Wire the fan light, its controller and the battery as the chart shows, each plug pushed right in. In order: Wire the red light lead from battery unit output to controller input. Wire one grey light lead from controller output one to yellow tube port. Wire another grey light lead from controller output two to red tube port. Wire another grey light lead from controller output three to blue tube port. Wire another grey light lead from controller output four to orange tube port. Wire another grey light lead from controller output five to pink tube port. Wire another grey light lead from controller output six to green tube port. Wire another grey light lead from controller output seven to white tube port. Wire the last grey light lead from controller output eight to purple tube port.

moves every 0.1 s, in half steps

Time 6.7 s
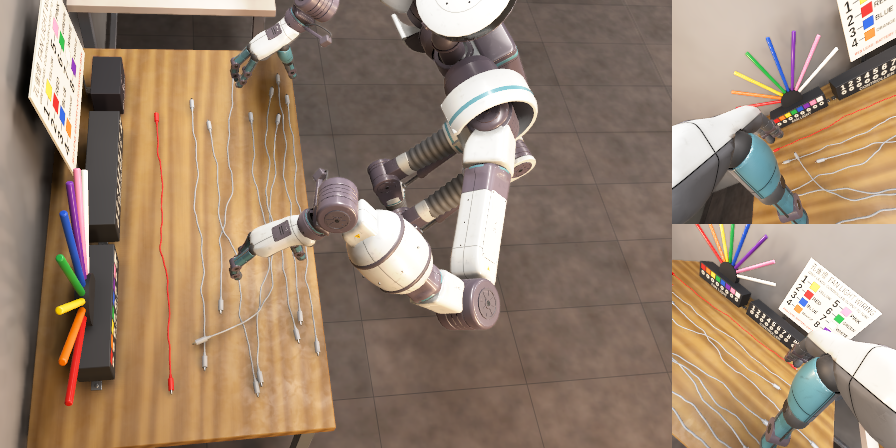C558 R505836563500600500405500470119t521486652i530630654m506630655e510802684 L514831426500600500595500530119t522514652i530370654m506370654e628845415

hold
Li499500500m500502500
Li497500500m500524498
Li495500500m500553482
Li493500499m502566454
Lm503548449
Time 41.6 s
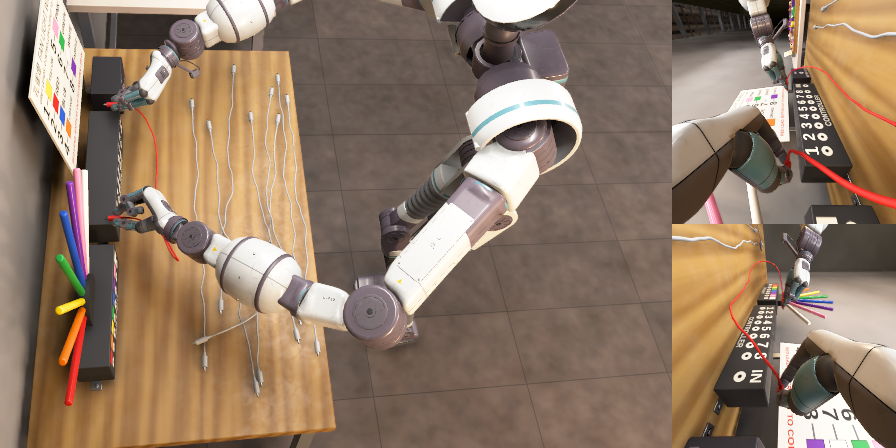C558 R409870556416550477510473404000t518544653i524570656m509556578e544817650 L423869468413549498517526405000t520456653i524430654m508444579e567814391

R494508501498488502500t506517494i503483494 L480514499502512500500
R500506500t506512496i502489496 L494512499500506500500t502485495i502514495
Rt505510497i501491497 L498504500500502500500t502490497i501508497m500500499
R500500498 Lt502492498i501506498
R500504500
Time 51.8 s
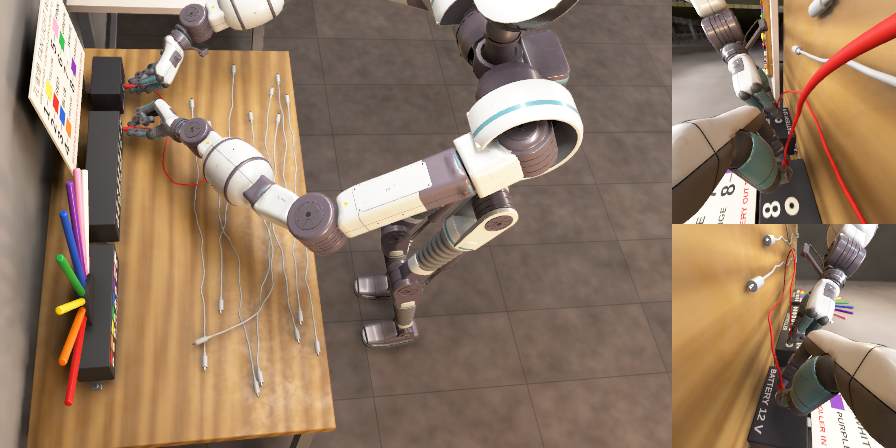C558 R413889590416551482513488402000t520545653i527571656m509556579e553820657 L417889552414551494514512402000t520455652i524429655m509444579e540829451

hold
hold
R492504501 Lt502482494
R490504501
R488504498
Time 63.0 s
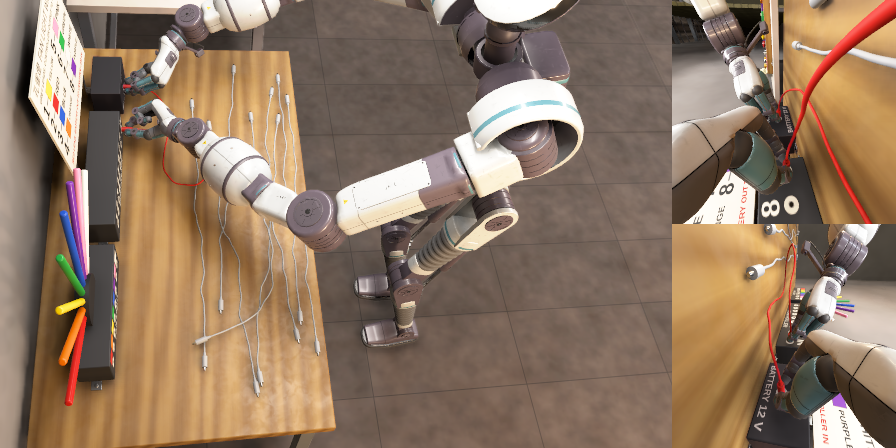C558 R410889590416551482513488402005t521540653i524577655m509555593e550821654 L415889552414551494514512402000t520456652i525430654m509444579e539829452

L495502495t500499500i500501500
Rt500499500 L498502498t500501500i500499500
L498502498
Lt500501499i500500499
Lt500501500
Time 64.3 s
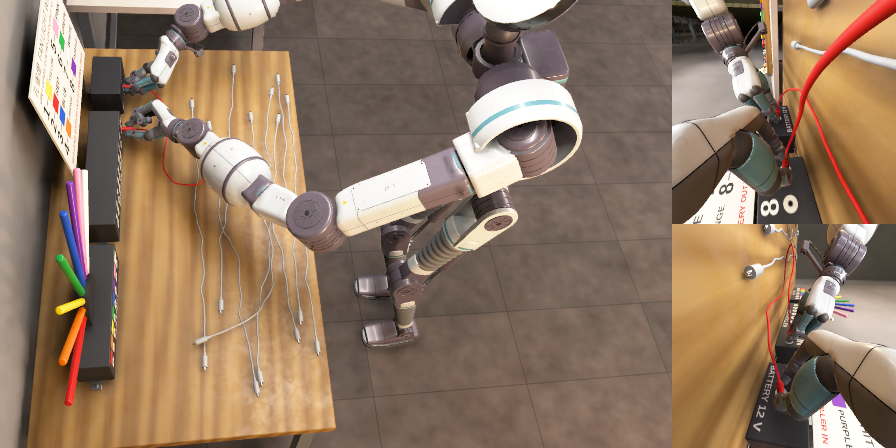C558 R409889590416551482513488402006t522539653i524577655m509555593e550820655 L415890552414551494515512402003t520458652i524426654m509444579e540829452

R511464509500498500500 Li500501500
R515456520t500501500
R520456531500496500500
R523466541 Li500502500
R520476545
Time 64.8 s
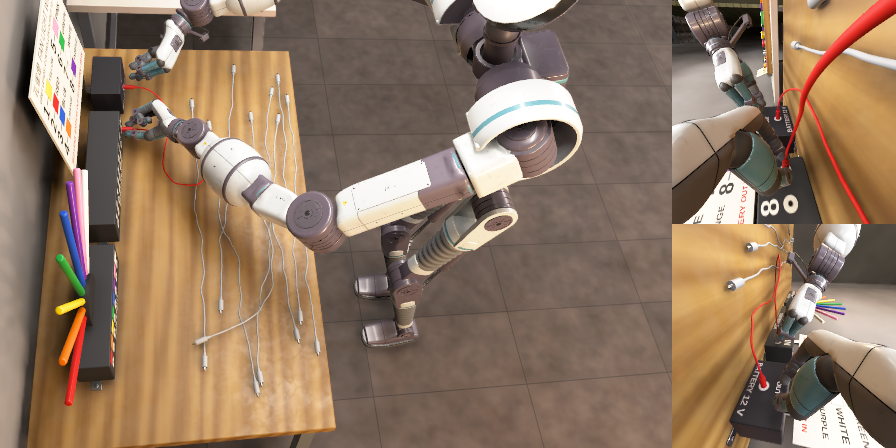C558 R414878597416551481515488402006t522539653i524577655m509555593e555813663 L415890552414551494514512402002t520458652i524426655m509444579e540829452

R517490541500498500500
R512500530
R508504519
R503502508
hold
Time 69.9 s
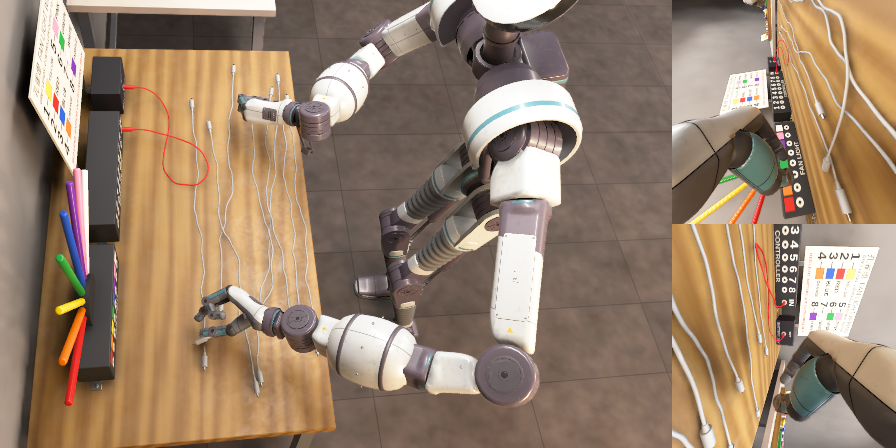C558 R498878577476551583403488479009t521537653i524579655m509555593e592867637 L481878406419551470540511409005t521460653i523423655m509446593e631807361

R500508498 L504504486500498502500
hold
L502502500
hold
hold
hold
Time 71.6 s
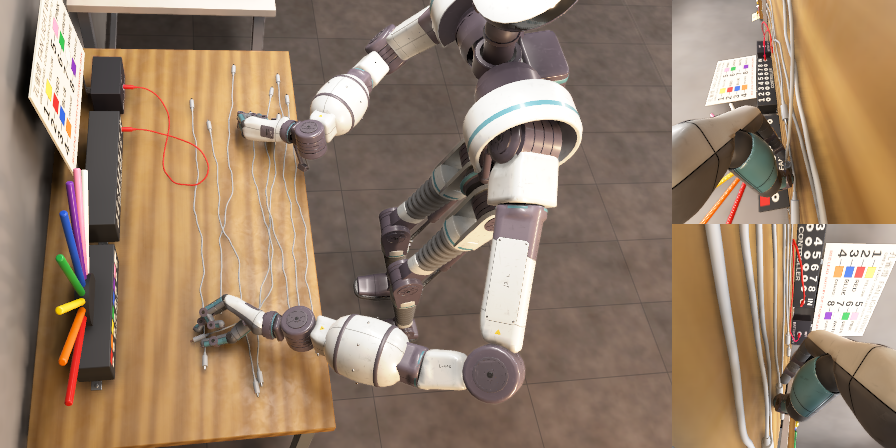C558 R497897577476551583403488480009t520537653i524579655m509555593e597869635 L480897408423550461551512415008t519462653i523422655m509446593e632826369

R498512500 L498512500t502500500
L501508496
L503508494t505501501
Rt505500501 L503506494
Rt506500501 L503506494t507503501
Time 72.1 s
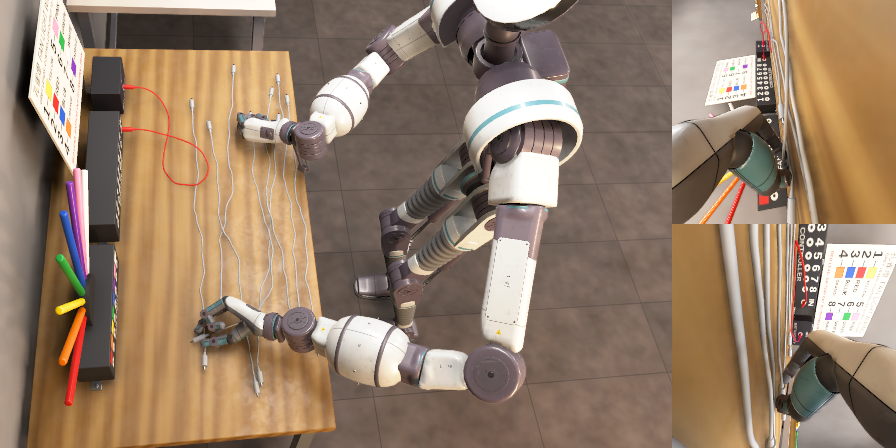C558 R497898577476551583403488480008t518538653i524579655m509555593e597869635 L481897407423549460551512415005t518459652i523422655m509446593e633827370

hold
R497504504500500500500t507500501 Lt508506502
Rt508499501 L500504498t509507502
Lt509508502
Rt509499501 Lt510509502
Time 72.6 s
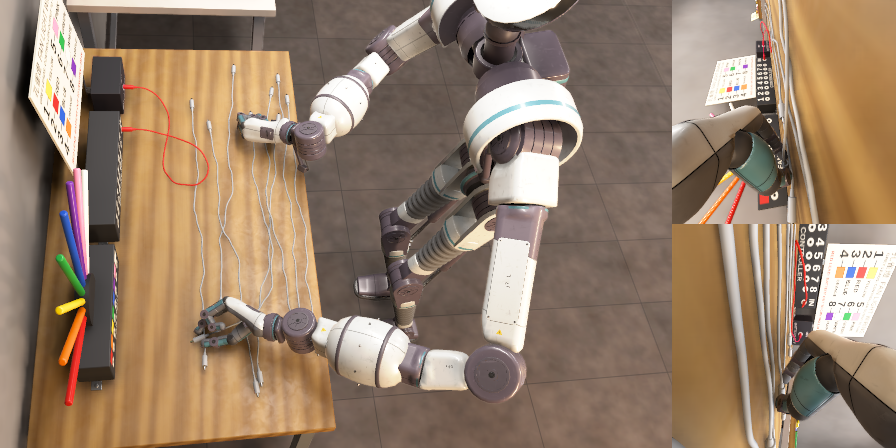C558 R497898577477551583403488480008t518538653i524579655m509555593e597870634 L481897407422549460551512415004t519458652i523422655m509446593e633827370

Rt510499501 Lt510510502
hold
Rt511499500 Lt510510503
Lt510510503
Rt507503500i500498500 Lt505504502i500503500
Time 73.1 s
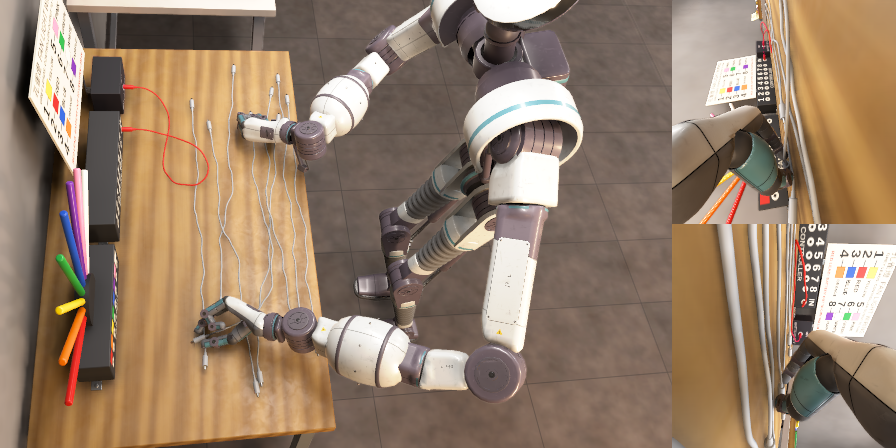C558 R498897577477550583403489480008t519538653i524579655m509555593e597869635 L481897407422549460551512415006t520460653i523422655m509446593e633827370

R498506502t503504500i500495500 L501510496t503498501i501506500
R498508502i500495500 Lt502496500i501506500
R498506502t503505500i500495500 L498508498t503496501i501506500
Ri501493499 Lt504500500i500503499
Rt503505500i501493499 Lt505492498i502511497m500500498
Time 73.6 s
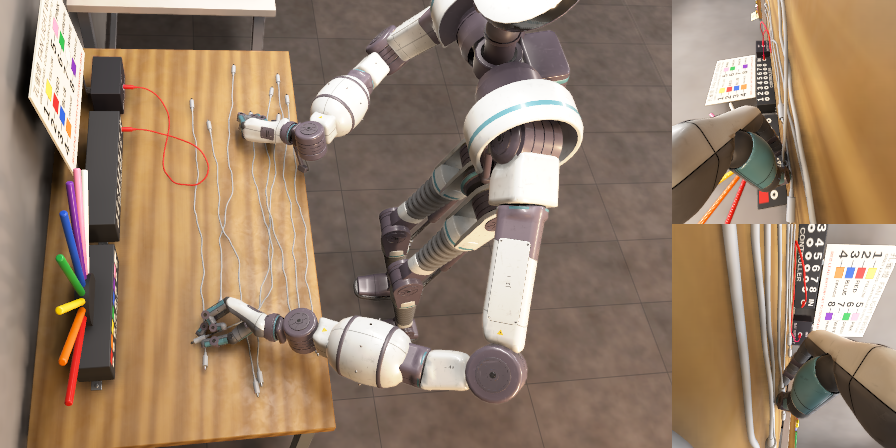C558 R497898577476550583403488479002t518542653i524574656m509555593e597870635 L481897407423549460551512415000t517457653i524427656m509446593e634827369

Rt503505500i501492499 Lt505484495i503518494m500501496
Rt503505500 Lt506479494i504522493
Rt503504499i501494498 Lm500500496
Rt504510496i502487495m500500497 Li503520492m500500496
Rt504517494i503480492m500499496 Li503521492m500500496
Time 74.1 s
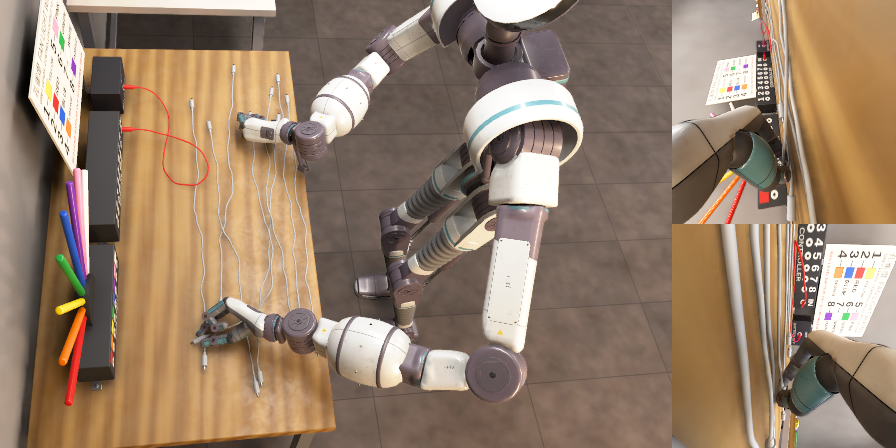C558 R497898577476550583403487479000t519545652i524573655m509555591e597869635 L481897407422549460551512415000t517455653i524429655m509446586e634828370

Rt504517494i504479492 Lm500500496
Rm500500496
Rm500500496 Lm500500496
R500506502m500500496 L498506500
R500498500m500500496 L498498500
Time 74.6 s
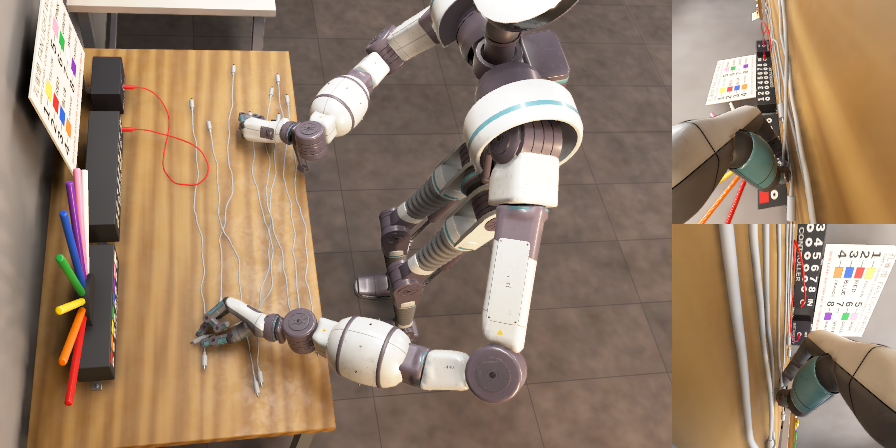C558 R497897577476550583403487479000t519546652i524572655m509554585e597869635 L481897407422549460551512415000t517455653i525430655m509446581e634828370

R500488500500498498500 L498488500m500499498
R496468499500494498500m500500496 L496468503500502500500
R490448499498488500500t503511497i501486495m500500496e484478528 L493450507502504500500t505485496i502515495m500498498
R480436495496478501500t502506498i500491497e480464544 L487438519502508500500t504490498i501510497
R469434494496468501500t503507498i501490497m500501498e479456554 L478436531504510501500
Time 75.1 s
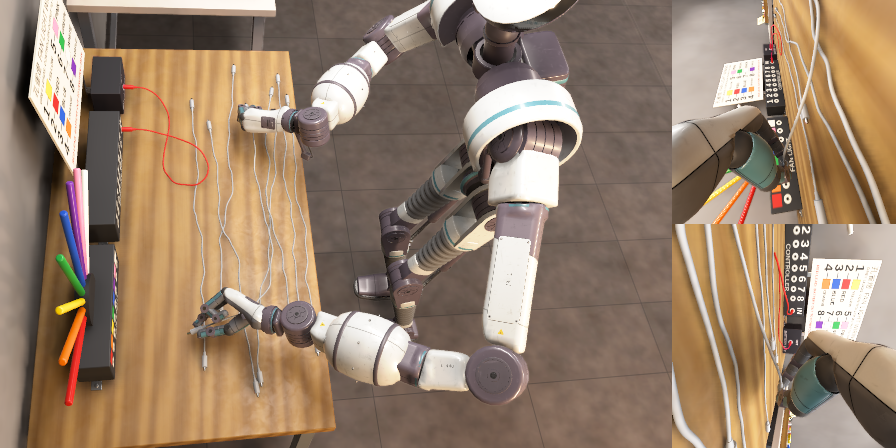C558 R494885576465551578406487467000t519544653i524571655m509554579e594865641 L479885410421549464548513413000t518456653i525429656m509444579e631819366

R453438492496464501500e475452555 L468438544504510501500t504489497i501512496
R439448488496462501500t503511497i502489496m500501499 L463452554504510499500i501511496
R429456485496462501500t502513496i502487495 L456458561504512501500t503489497
R425466484496462501500t502515496i502485495 L453468562504512501500
R421476484496460501500t503517495i503484494 L453476564504510501500
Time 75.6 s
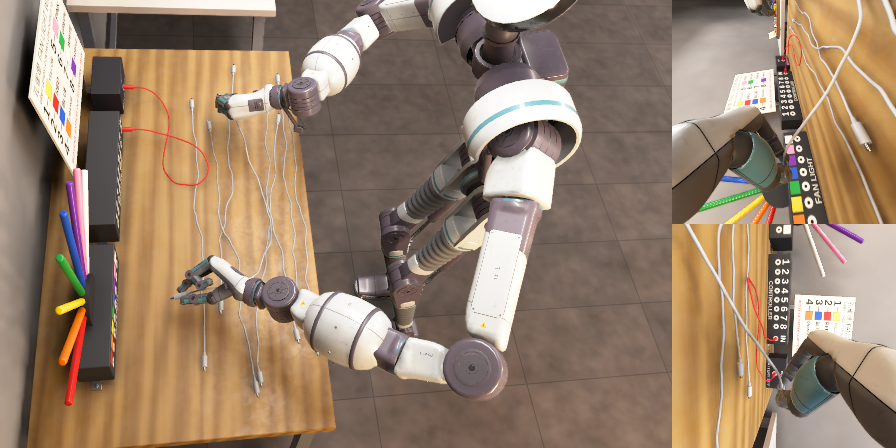C558 R475873571440552561423484438000t519544653i524571655m509556578e586853653 L467873425417550473539517409000t519456654i524429655m509444579e617812364

R419480483496460503500t503518494i503482493e466442542 L451478566504510501500
R417484485494460503500 L452484570504512501500
R417486485494460501500 L451486568504512501500i502512497
R417490485494460501500 L451490568506510501500i502511497
R415492485494460501500 L449490568506510501500
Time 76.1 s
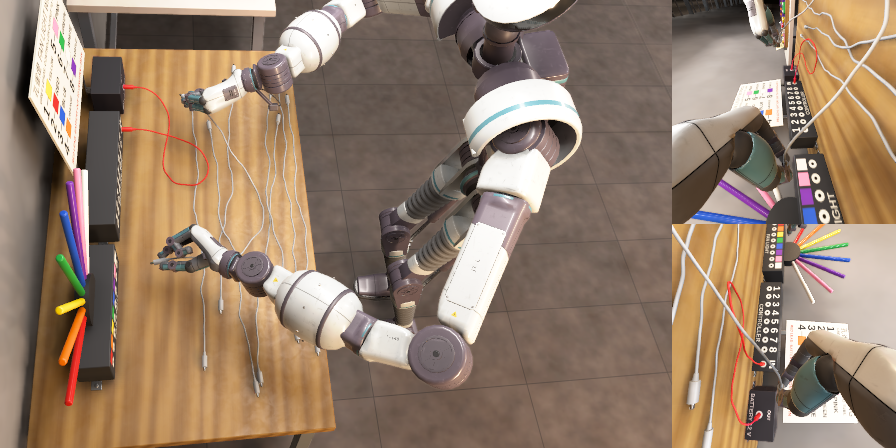C558 R453869566422552535449480416000t519545653i524570655m509556578e577840661 L454869444415550484530521407000t519456654i524429656m509444578e600812370

R413496485494460501500 L449494568504512501500
R413498487496460501500 L447494566504510501500i501512496
R413502487496460501500e439436506 L445500563504510501500
R415504489494460501500 L442502559504510501500t502489497i502511496
R420506492494464501500 L443504549504510501500t502487496i502513495
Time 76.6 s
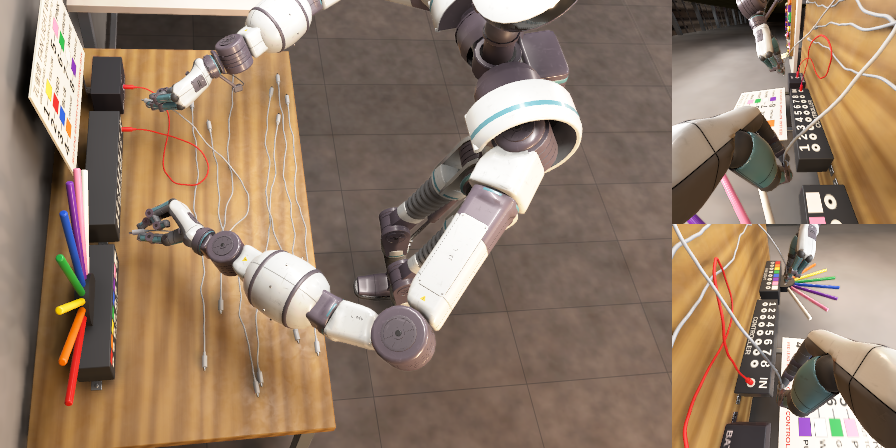C558 R430868560414551504481476405000t519545653i524570655m509556578e562825662 L438868461413550494521524405000t519456654i524429656m509444578e582814379

R428508493496468501500 L446506539504508501500t502485496i502515495
R432510493496468501500 L445510531502508500500t503483495i503518494
R428512495496468501500 L441514522502510500500t503488496i502513496
R432518497496470499500 L442518515504508501500t503489497i502512496
R446522499498474500500 L451522506504506501500
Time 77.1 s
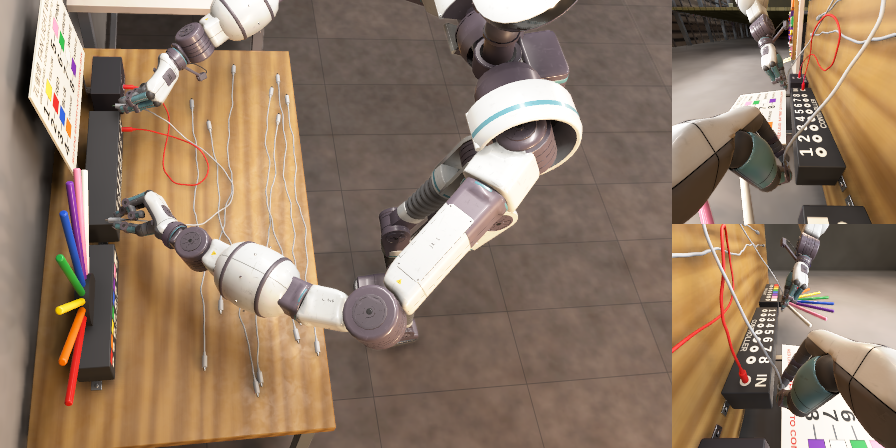C558 R412872557416549478509473404000t519545653i524570655m509556578e543808654 L423872468413549502514527405000t518456653i524429656m509444578e569816391

R466518500498482500500t504516495i503484495 L469518502502504502500t502489497i502511496
R486510500500490500500t503510497i501490497 L488510498500502502500i502511497
R498504500t503507498i501492498 L498504500500502500500
hold
hold
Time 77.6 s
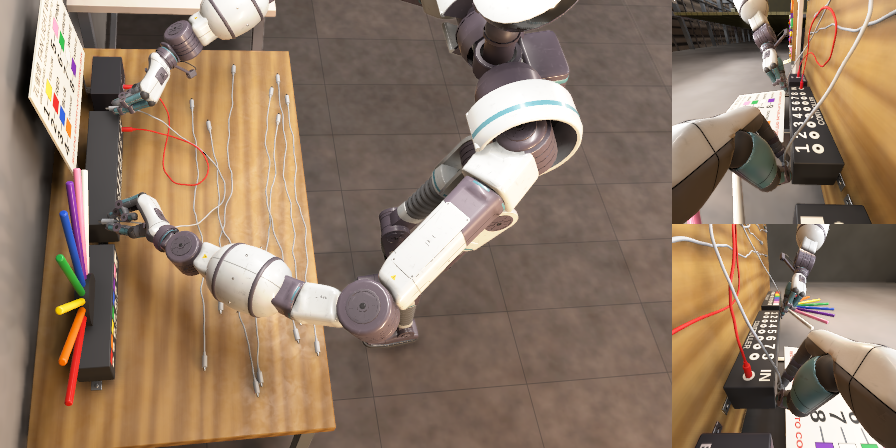C558 R409874557417549473515473405000t519544653i524571655m509556578e537806649 L420874468413549504511528405000t518456653i525429656m509444578e566819395

L500502500
hold
hold
R500504500498500500500 L500504498
R498508498496500499500t502506499i501494498 L498510498t502491498i501509497
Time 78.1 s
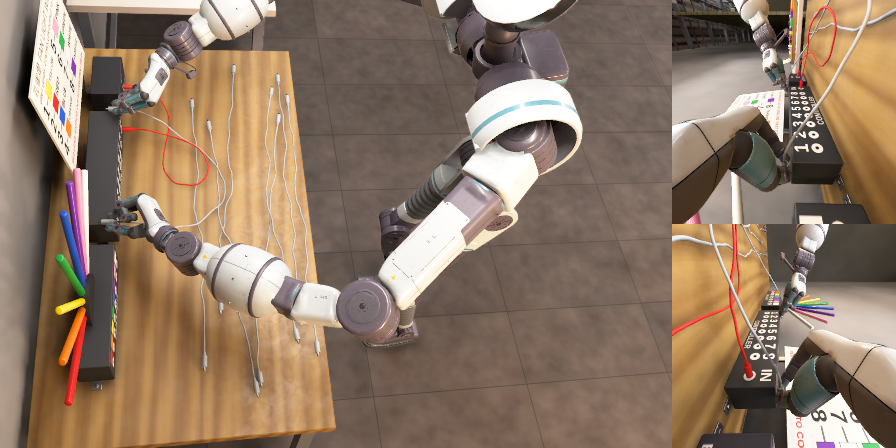C558 R409874557417549472515472405000t520544653i524571655m509556578e537807649 L420875468413549504511528405000t518456653i525429656m509444578e566819395

R498512498t502504499i501496498m500500502 L498512500t502493498i501507497m500500501
R498510500t502503500i501497499m500499503 L500510500t502494499i501506498m500501503
R500512500t502503499m500499504 L500510500m500501504
R500512498m500499504 L500510500m500501504
R498510500 L500510500500500500500m500500503
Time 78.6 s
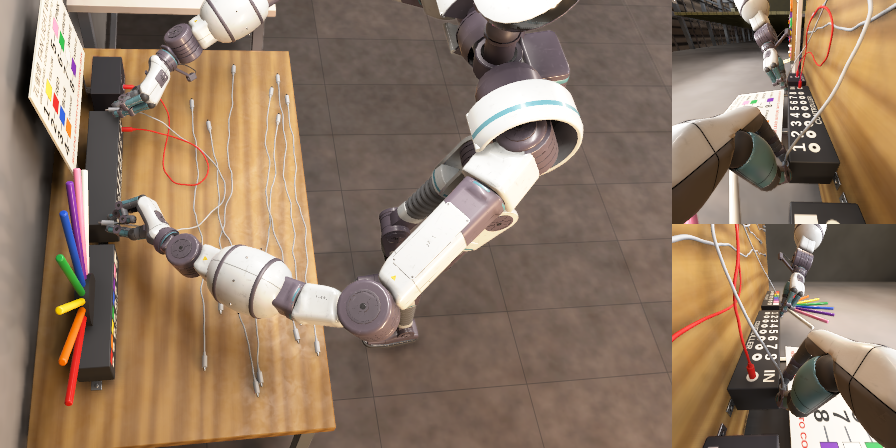C558 R409876557417548472515471406000t519543653i524572655m509554583e538808648 L420876468413548504511528405000t518456654i524428656m509445583e566820396

hold
R498508500m500500502 Lt502496499i501507498m500500502
Rt502502500 L498508502i501506498m500500502
Rm500500502 Lm500500502
Ri501496499m500500502 L498508502t503496499m500500502
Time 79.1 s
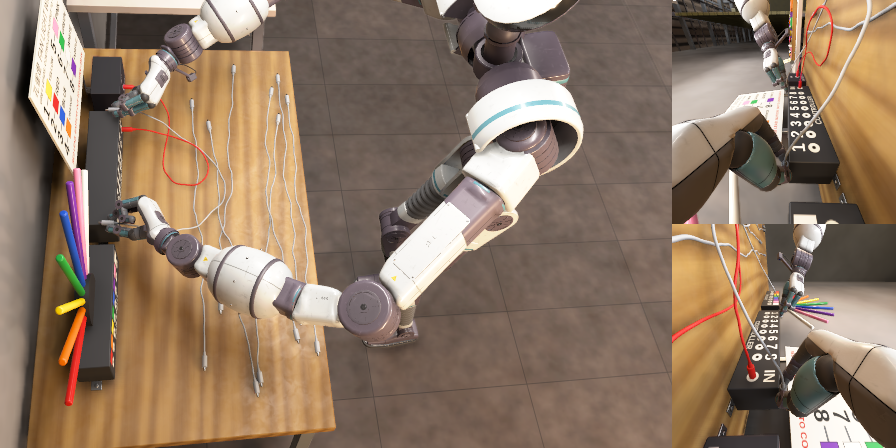C558 R409876557417548472515471406000t519543653i524573655m509554586e538809647 L420876468412548504511528405000t518456654i524428656m509445586e566821396

Rt502504499i501495498m500500502 Lt503495498i501508498m500500502
Rt503510497i502489496m500500501 Lt503489497i502514496m500500501
R498504500t503517495i503482494m500500498 L498506502t504482494i504520493m500500498
R502498500t503519493i504479492m500500496 L500500502t504478493i504524491m500500496
R506490499 L506494501498500498500i504523491
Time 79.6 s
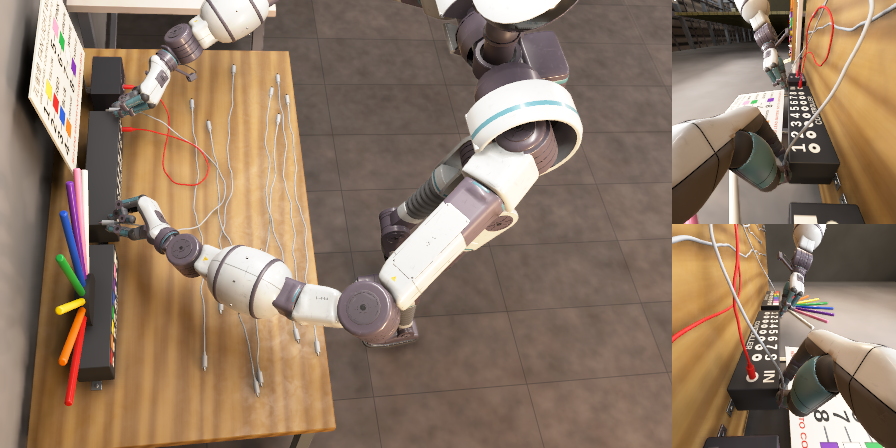C558 R409876557417548472515471406000t519545652i524572655m509554585e538809648 L420876468413548504511528405000t518455653i524429656m509445585e566821395

R523480491504500501500t503518494i503479492m500500496 L521482495496500499500m500500496
R539472477506500501500t503515495i502482494m500500496 L536474487494500499500m500500496
R551476450506498501500t502510498i501489497 L547478468t504485495i503517494
R554492426506498501500t502508498i501491497m500501497 L551490446496500499500t504490497i502512496m500499497
R546506409506500501500 L546504429494502497500i502513496
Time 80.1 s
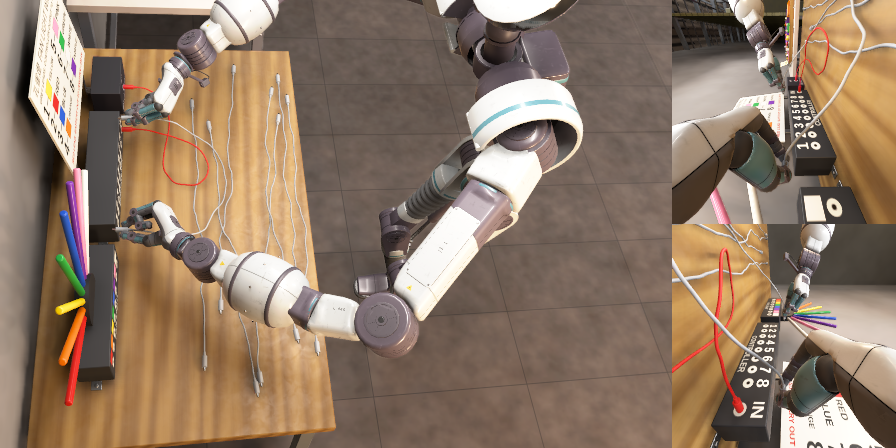C558 R420871545417549474516476404000t519543653i524571655m509555579e540806652 L431871460413549501512524404000t518456653i524429656m509445579e574815385

R535504402506500501500m500501499 L534504422494502497500t503486496i502515495
R529506399 L527504419496500499500t503484495i503517494
R527506401504500501500 L525508417496500499500t503486496i503515495
R527506399506500501500 L523506416496500499500t503489497i502511496
R521504398506500501500t502510497i501490497 L519502416496500499500t503488497i502512496
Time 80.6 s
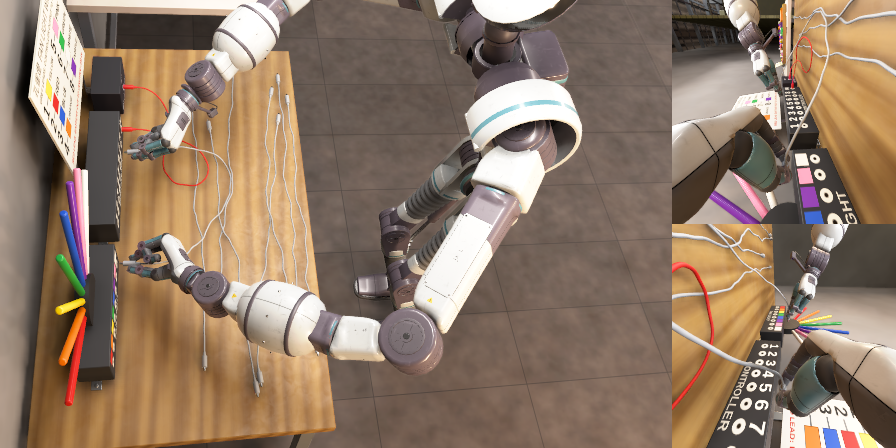C558 R427872520416549476515480403000t519544653i524571655m509556579e536813643 L438872440413549500512520403000t518456653i525429656m509444579e585809376

R521510398506498501500i501491497 L519512416494500497500t503489497i501511496
R519514398506500501500 L515514415494500497500
R517512399506500501500 L513512415496500499500
R517516399i502490497 L515516417496500499500
R514518405504500501500i502491497 L512522423494500499500
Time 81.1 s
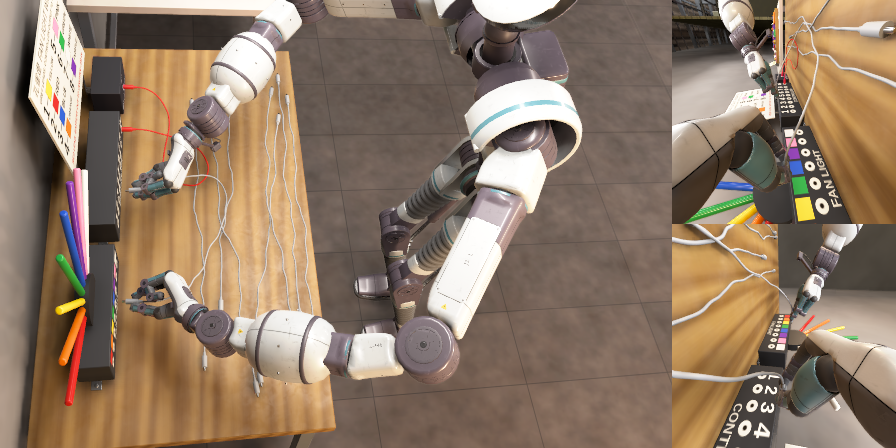C558 R433875490416550478516485402000t519544653i524571655m509556579e528818625 L443875415414550498512515402000t518456653i524429655m509444579e592807371

R513522415506500501500t502511497i502489497 L509524431494500499500
R508526437t503513496i502487496 L505526448
R505528458502500500500t502511497i501489497 L502526468
R503522480t502513496i501487496 L502520488498500500500
R501510494t502509497i501491497 L499510496
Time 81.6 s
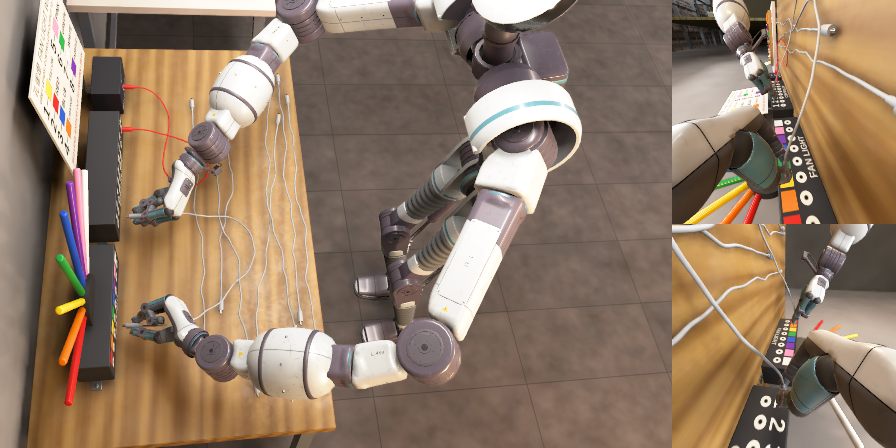C558 R434881478416550480516488402000t519544653i524571655m509556579e526824612 L444881405414550497511513401000t518456653i524429655m509444579e593809371

R500504500 L500504500498498500500
hold
hold
hold
hold
hold
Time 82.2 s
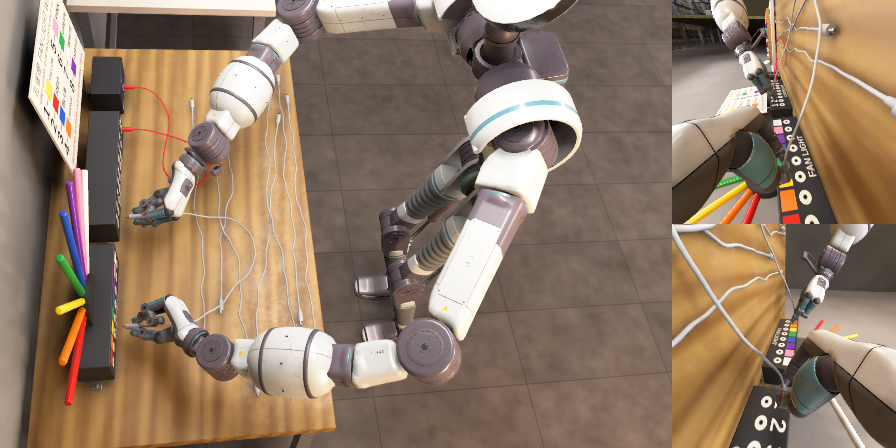C558 R434881477416550480516488402000t519543653i524571655m509556579e526825611 L444882405414550496512512401000t518456653i524429655m509444579e593809371

hold
hold
R498510500 L498510500
R496520499500502500500 L496518499500498500500
R494530499500504500500 L492528501
R490528501 L490530501500498500500
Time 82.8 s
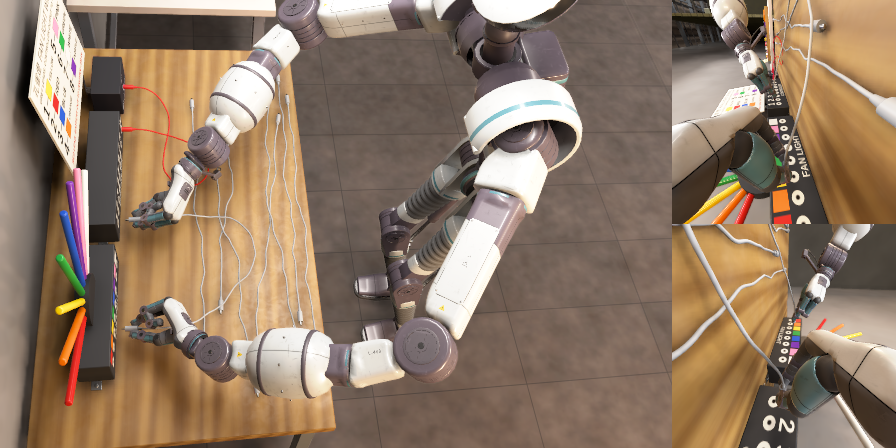C558 R433886477416550481514488402000t519543653i524571655m509556579e528828610 L443886405414550495513512402000t518456653i524429655m509444579e592811372

R488526500500502500500 L490524501500496500500
R490518499500502500500 L490516501
R490510499 L490510499
R490504499 L492506499t502489497
R490502499 L490504499
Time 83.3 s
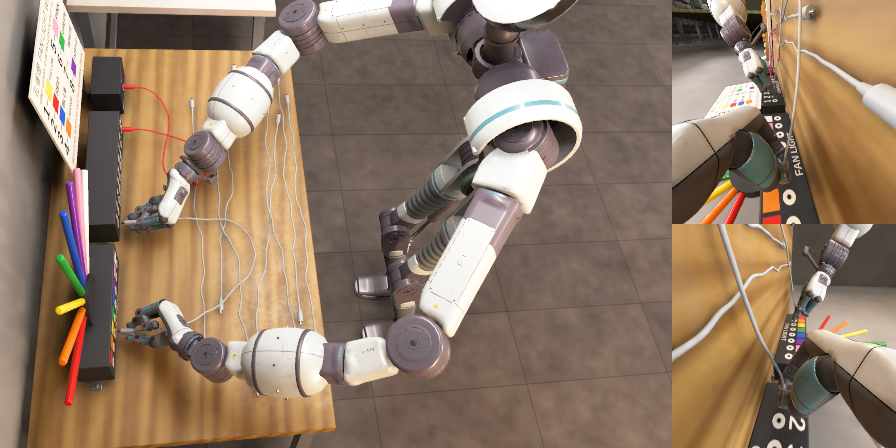C558 R430889477415550482513488402000t519543653i524571655m509556579e528830606 L440889404414550494514512402000t518456653i524429655m509444579e590814375

R488502498 L488502498
R490502499 L490500499
R492500499 L494500499
L496500499
Lt502487496i502514496
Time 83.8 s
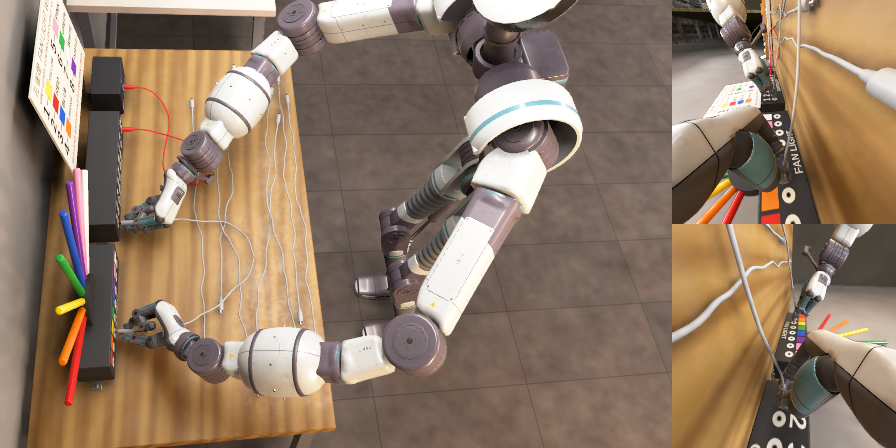C558 R428889477415550482513488402000t519543653i524571655m509556579e527830605 L438889404414550493515512402000t518456653i524429655m509444579e588815376

Lt502485496i503516495
Lt502483495i503518494
R498500500 Lt503480493i503520492
R496500501 L494500499t503478492i503521491
R494500501 L492500497
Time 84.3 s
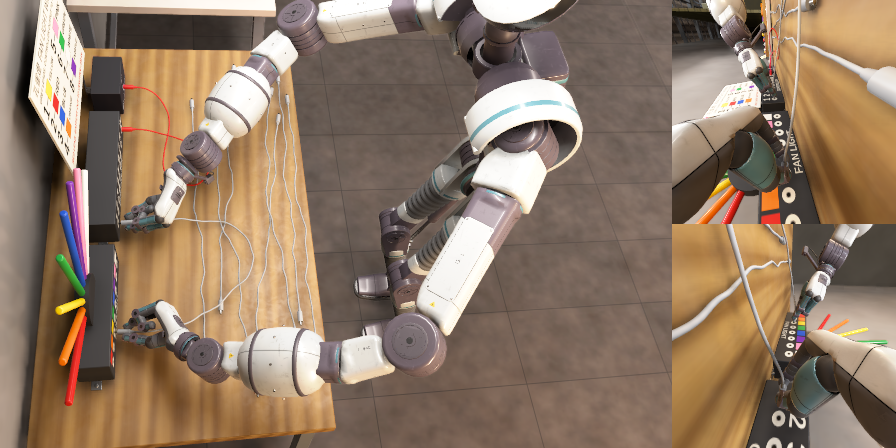C558 R428889477415550482513488402000t519543653i524571655m509556579e527830605 L438889404414551493515512402000t517456653i524430655m509444579e588815376

R492504499t502512497i502490497 L492502499t504478493i504521492
R492506497t502514496i502488496 L492504501
R492504497t502516495i502486495 L492502503
R494500497t502517494i502484494 L491500505
R494498499t502519494i503482493 L492498503
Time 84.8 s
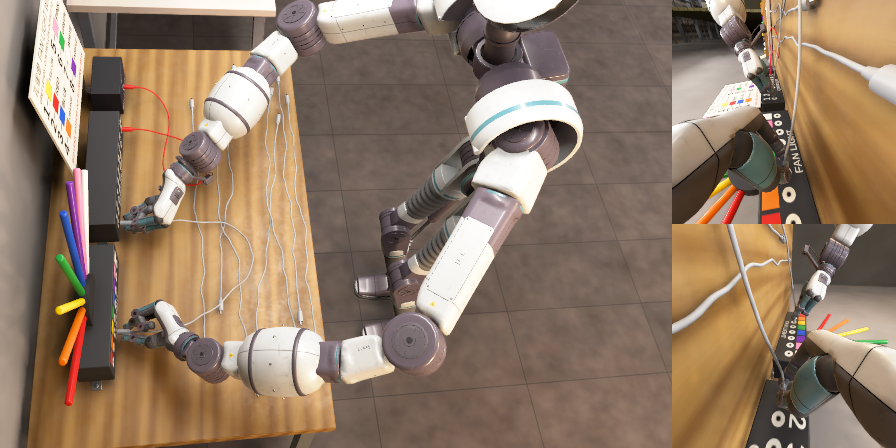C558 R428889477415550482513488402000t520544653i525571655m509556579e527829604 L438889404414550493515512402000t517456653i526430655m509444579e587815377

Rt502520493i503481493 L492498501
R496502501 L492500501
L492502501
R496504499 L492504501
Lt506478493
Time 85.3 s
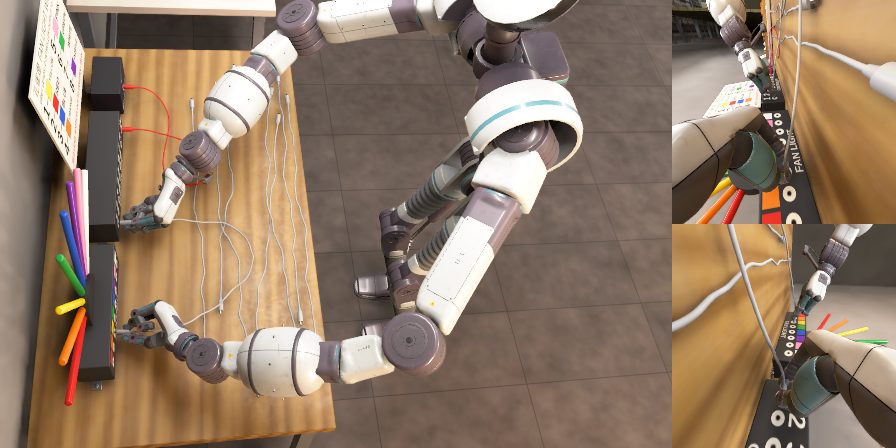C558 R428889477415550482513488402000t519544652i525571655m509556579e527829604 L438889404414550493515512402000t517456653i526430655m509444579e587815377

hold
hold
R492504501t503522492i503478491 L490502503t506476491i502523490
R488504500t503524491i504477490 L486502502t506474490i503525489
R484502500i504476490 L484500502t506473490
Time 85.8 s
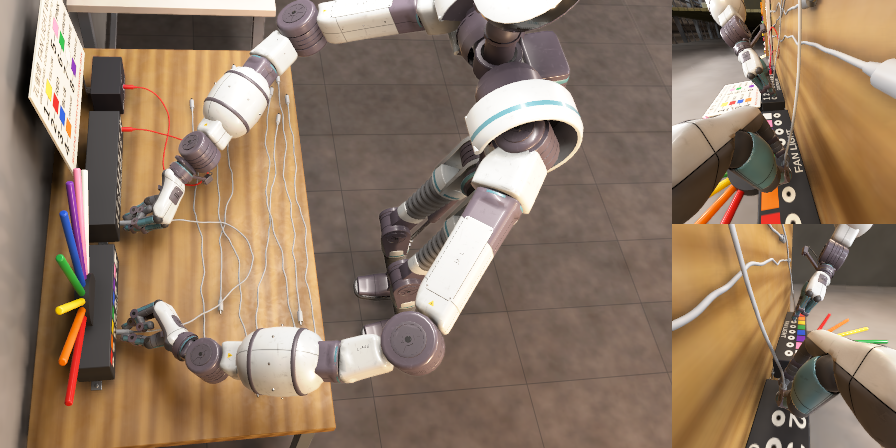C558 R427889477415550482514488402000t520544652i525570655m509556579e527829604 L437889404414551493515512402000t518456653i524430655m509444579e587815377

R482502500 L482500500
R480504499 L480502499
R478504499 L478502499
hold
hold
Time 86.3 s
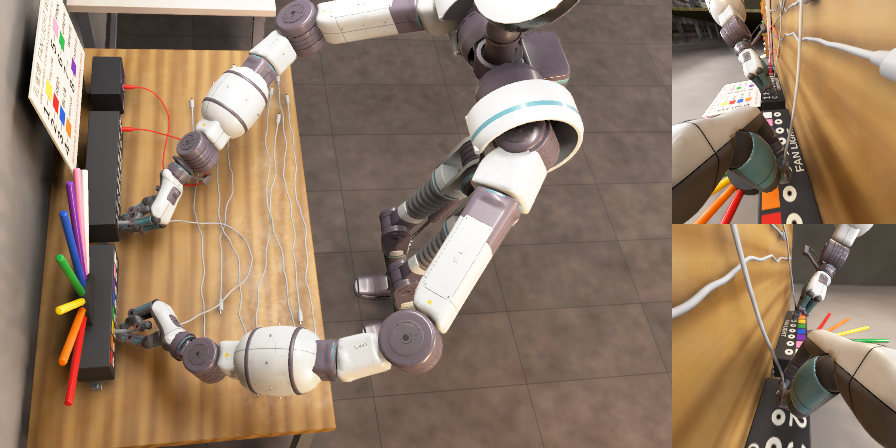C558 R426889477416551482514488402000t520544652i524570655m509556579e526828603 L436889404414551493515512402000t519456653i524430655m509444579e585815378

hold
hold
R492502501 L492502499
R500502502 L500502500
R504502503 L502502500
R506500503 L504502501
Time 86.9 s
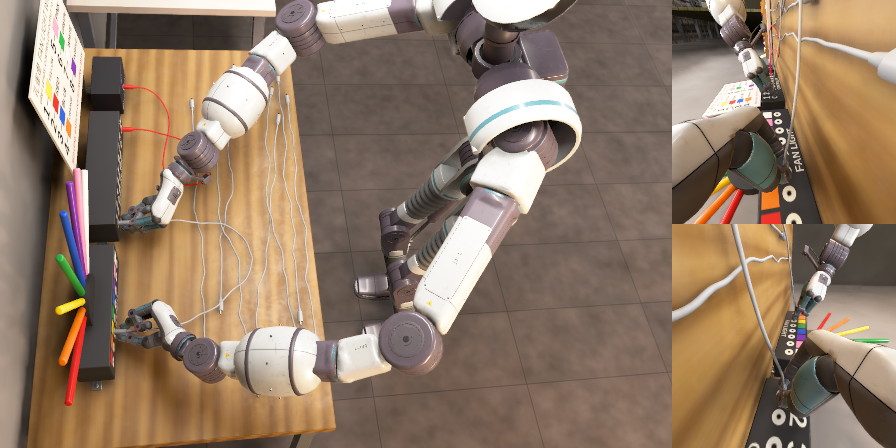C558 R426889477415550482513488402000t519544652i524570655m509556579e527829604 L436889404414551493515512402000t518456653i525430655m509444579e586815377

hold
L504500503t506476492i504523491
Lt506478493i504521492
R504500501 L504500503500500500500t505482495i502518494
Lt505480494i502521492
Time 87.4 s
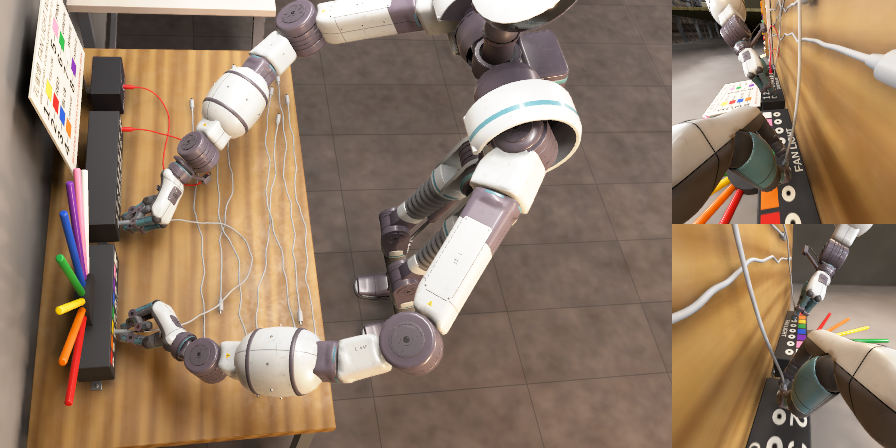C558 R426889477415550482513488402000t518544652i525570655m509556579e527829604 L437890404414550493515512402000t518456653i525429656m509444579e587815377

L504498503t505478492i502524490
Rt505526491i504476490 L502496500t507473490i505528488
R498500500 L498498500t507472489i505528487
R494500499 L492498501
R490500501 L490498501t506475491i503526489
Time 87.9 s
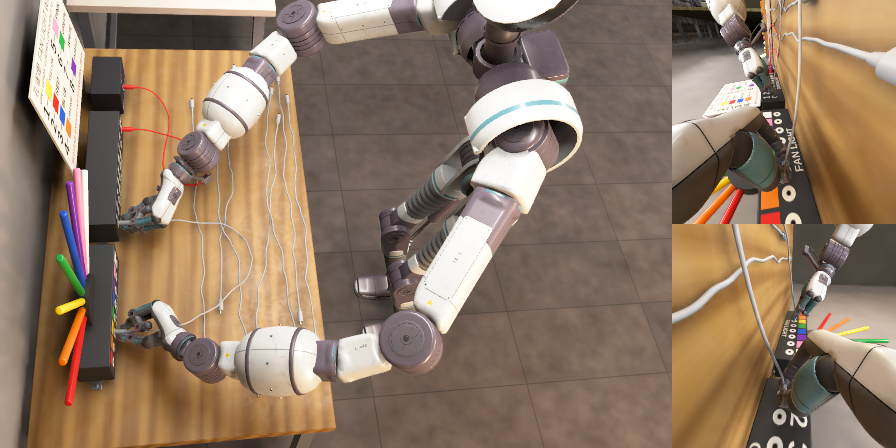C558 R426889477415550482513488402000t518545653i524570655m509556579e527829604 L436889404414550493515512402000t519455653i527430655m509444579e586815378

R488500500 L490500499t506474490i502527488
R486500498 L488502500t506473489i501528487
R484502498 L488502502t506473490
R482502498 L486500500
L484500498
